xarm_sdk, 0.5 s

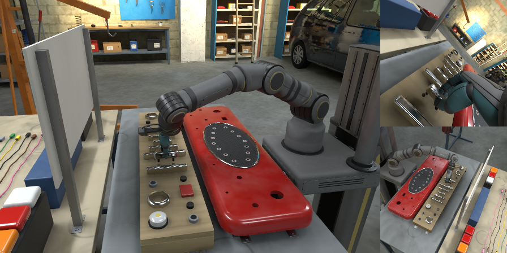R 576 88 947, 0 0 -100, 1 -100 0, 9, tips 13 28 104, 18 50 105, 4 50 105. Base. Camera 623 846 1374, -15 -90 -41, -99 16 0
arm.set_servo_cartesian([575.9, 87.7, 947.1, 179.9, 0.1, 0.3])
arm.set_gripper_position(97)
arm.move_thumb(13.1, 28.1, 104.0)
arm.move_index(17.8, 49.9, 104.9)
arm.move_middle(3.9, 49.9, 105.5)
base.move(0.0, 0.0, 0.0)

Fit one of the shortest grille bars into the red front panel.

arm.set_servo_cartesian([477.8, 100.9, 972.2, 179.8, 0.2, 0.3])
arm.set_gripper_position(0)
arm.move_thumb(14.1, 40.4, 99.9)
arm.move_index(17.3, 42.0, 102.0)
arm.move_middle(3.4, 45.0, 103.5)
